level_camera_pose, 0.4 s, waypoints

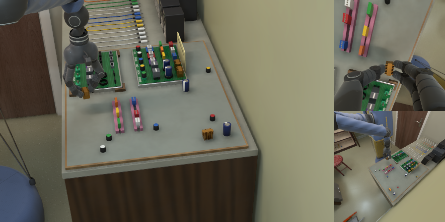R -301 1023 1537, -2 100 -1, -93 -2 -37, 17, tips 0 -20 177, 15 20 178, -15 18 178. Base. Camera 1112, -2 59 81, 100 3 0
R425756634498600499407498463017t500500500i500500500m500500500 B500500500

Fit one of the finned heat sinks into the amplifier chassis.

R439756667496600499402496479002t500513495i500491497m500489496
